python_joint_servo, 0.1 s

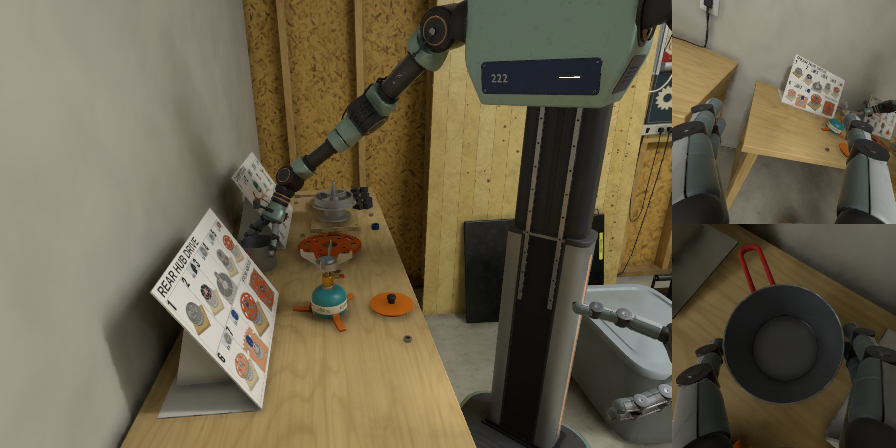R joints -7 50 37 114 -34 14, 356 -704 67, 59 -6 -81, -11 -99 -1, 126, tips 0 -73 146, 12 71 147, -12 72 147. L joints -8 28 73 127 -64 -1, 473 254 212, 58 -81 -7, -74 -56 38, 126, tips 0 75 145, 12 -74 147, -12 -74 147. Torso joints 930. Base. Camera 1047 333 598, -66 -66 -36, -69 72 -5
right.servo_j([-0.125, 0.869, 0.647, 1.997, -0.602, 0.245])
right.gripper.move(0.126)
right.move_thumb(0.000, -0.073, 0.146)
right.move_index(0.012, 0.071, 0.147)
right.move_middle(-0.012, 0.072, 0.147)
left.servo_j([-0.138, 0.489, 1.274, 2.222, -1.111, -0.018])
left.gripper.move(0.126)
left.move_thumb(0.000, 0.075, 0.145)
left.move_index(0.012, -0.074, 0.147)
left.move_middle(-0.012, -0.074, 0.147)
torso.move(0.930)
base.move(0.000, 0.000, 0.000)

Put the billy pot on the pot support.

right.servo_j([-0.125, 0.869, 0.647, 1.997, -0.602, 0.246])
right.gripper.move(0.112)
right.move_thumb(0.000, -0.066, 0.146)
right.move_index(0.012, 0.062, 0.147)
right.move_middle(-0.012, 0.064, 0.147)
